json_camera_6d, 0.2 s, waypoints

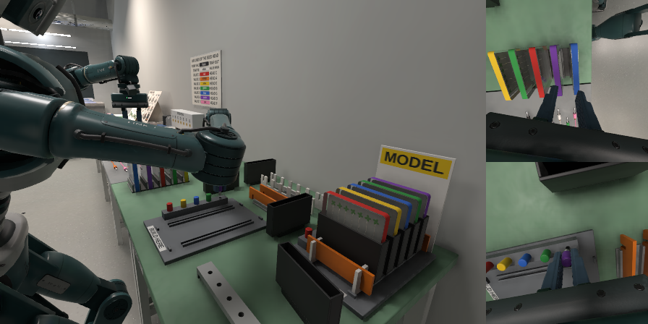R -72 78 763, -1 96 29, 83 -15 53, 14. L -390 -120 877, -2 96 28, -97 6 -26, 30. Base. Camera 358, 1 -96 -28
{"right": {"position": [-0.072, 0.078, 0.763], "rotation": [-0.552, -0.244, 0.797, 0.834, -0.149, 0.532], "gripper": 0.014}, "left": {"position": [-0.390, -0.120, 0.877], "rotation": [0.261, 0.278, -0.924, -0.965, 0.057, -0.255], "gripper": 0.030}, "base": [0.000, 0.000, 0.000]}

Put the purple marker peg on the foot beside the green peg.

{"right": {"position": [-0.072, 0.082, 0.765], "rotation": [-0.552, -0.244, 0.797, 0.834, -0.148, 0.532], "gripper": 0.000}, "left": {"position": [-0.390, -0.120, 0.877], "rotation": [0.261, 0.278, -0.924, -0.965, 0.057, -0.255], "gripper": 0.030}, "base": [0.000, 0.000, 0.000]}
